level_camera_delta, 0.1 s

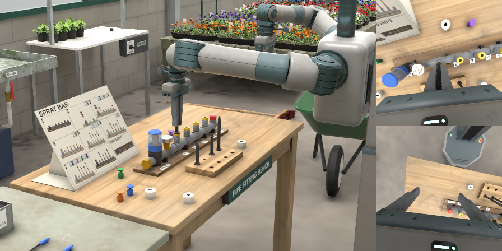R 329 573 2499, 0 100 0, -44 0 -90, 128. L -43 705 2214, 0 100 0, 55 0 83, 11. Base. Camera 842, 0 31 95, 100 0 0

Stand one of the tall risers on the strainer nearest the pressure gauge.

R500500500 L499502500500500500527 B500500500
